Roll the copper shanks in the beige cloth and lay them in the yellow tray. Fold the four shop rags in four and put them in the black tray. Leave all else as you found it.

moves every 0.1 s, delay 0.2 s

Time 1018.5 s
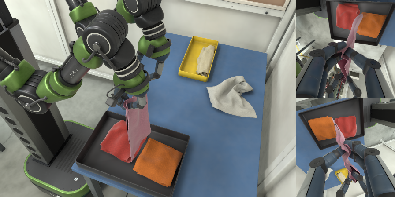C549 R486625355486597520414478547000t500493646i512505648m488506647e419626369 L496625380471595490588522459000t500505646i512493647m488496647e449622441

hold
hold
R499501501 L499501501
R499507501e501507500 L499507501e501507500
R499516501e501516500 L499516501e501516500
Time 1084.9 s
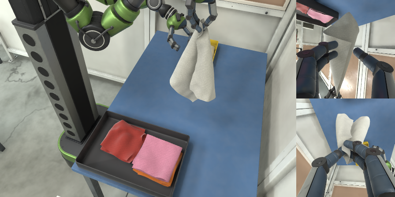C549 R543602416519598501412517545000t500497646i512504646m488505648e456611424 L538655463520547414597500523031t500525645i512477647m488477647e428621533

hold
hold
hold
hold
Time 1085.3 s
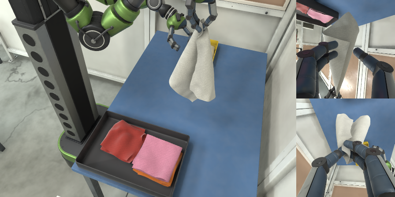C549 R543602416519598501412517545000t500497646i512504646m488505648e456611424 L538655463520547414597500523031t500525645i512477647m488477647e428621533

hold
hold
hold
hold
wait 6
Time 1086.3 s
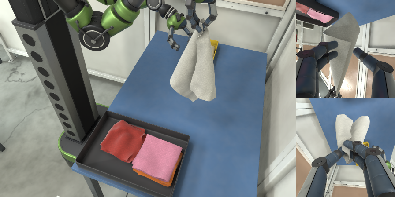C549 R543602416519598501412517545000t500497646i512504646m488505648e456611424 L538655463520547414597500523031t500525645i512477647m488477647e428621533

hold
hold
hold
hold
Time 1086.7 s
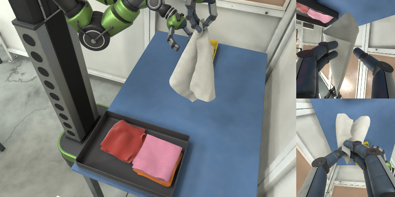C549 R543602416519598501412517545000t500497646i512504646m488505648e456611424 L538655463520547414597500523031t500525645i512477647m488477647e428621533

hold
hold
hold
hold
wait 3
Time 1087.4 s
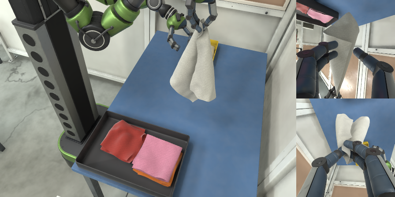C549 R543602416519598501412517545000t500497646i512504646m488505648e456611424 L538655463520547414597500523031t500525645i512477647m488477647e428621533

hold
hold
hold
hold
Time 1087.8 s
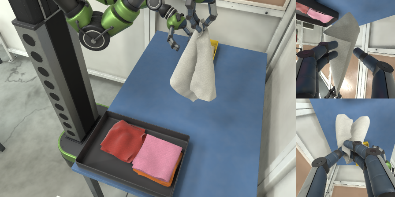C549 R543602416519598501412517545000t500497646i512504646m488505648e456611424 L538655463520547414597500523031t500525645i512477647m488477647e428621533

hold
hold
hold
hold
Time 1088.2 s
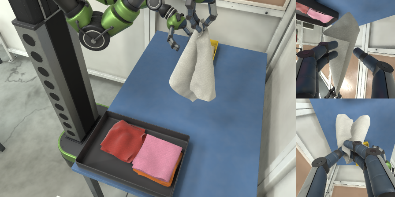C549 R543602416519598501412517545000t500497646i512504646m488505648e456611424 L538655463520547414597500523031t500525645i512477647m488477647e428621533

hold
hold
hold
hold
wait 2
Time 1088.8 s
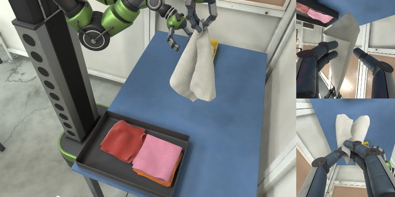C549 R543602416519598501412517545000t500497646i512504646m488505648e456611424 L538655463520547414597500523031t500525645i512477647m488477647e428621533

hold
hold
hold
hold
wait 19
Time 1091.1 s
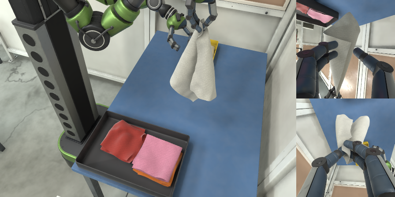C549 R543602416519598501412517545000t500497646i512504646m488505648e456611424 L538655463520547414597500523031t500525645i512477647m488477647e428621533

hold
hold
hold
hold
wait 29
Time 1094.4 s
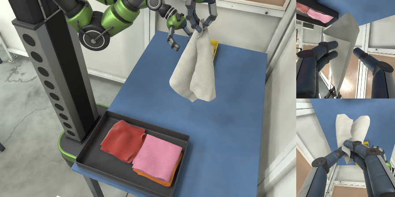C549 R543602416519598501412517545000t500497646i512504646m488505648e456611424 L538655463520547414597500523031t500525645i512477647m488477647e428621533

hold
hold
hold
hold
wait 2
